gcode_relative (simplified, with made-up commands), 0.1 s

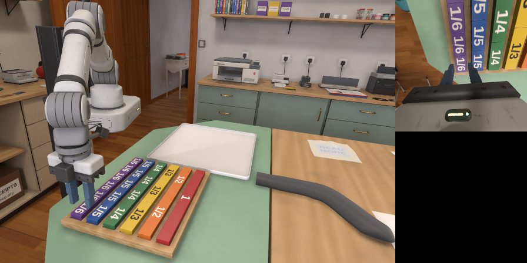R 262 -644 914, 0 0 -100, 98 -22 -1, 34. Base. Camera 547 -1098 1295, -4 93 -37, 100 6 6

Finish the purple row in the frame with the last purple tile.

G91 G1 X0.0 Y-0.2 Z8.8
